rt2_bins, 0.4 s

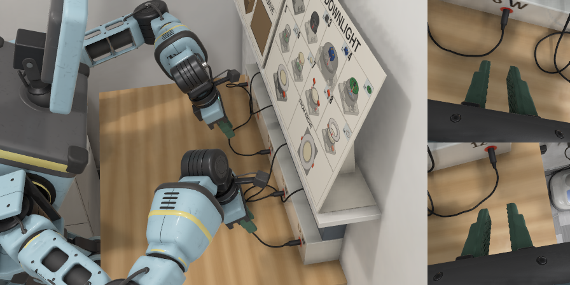R 530 -256 144, 42 0 -91, 0 -100 0, 22. L 539 45 139, 42 0 -91, 0 -100 0, 22. Camera 375 -941 1067, 9 71 -70, 99 -16 -3

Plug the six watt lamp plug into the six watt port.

0 128 128 128 128 128 128 205 123 128 131 128 128 128 203
